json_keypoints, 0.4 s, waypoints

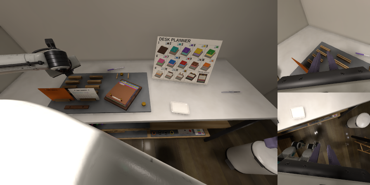R 350 -320 1031, 0 0 -100, 0 -100 0, 30. L 380 592 983, 33 69 -64, 91 -40 3, 27. Base. Head 24 52. Camera 139 31 1343, 57 25 -78, 41 -91 0
{"right": {"points": [349.8, -319.5, 1151.2, 350.0, -294.5, 1031.2, 350.0, -344.5, 1031.2]}, "left": {"points": [340.5, 508.4, 1059.9, 401.3, 582.1, 983.5, 358.0, 601.2, 982.1]}, "base": [0.0, 0.0, 0.000], "head": [0.420, 0.900]}

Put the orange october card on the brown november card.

{"left": {"points": [309.8, 571.3, 1088.5, 344.7, 625.2, 984.5, 297.7, 624.3, 979.0]}, "base": [0.1, 0.0, 0.000]}
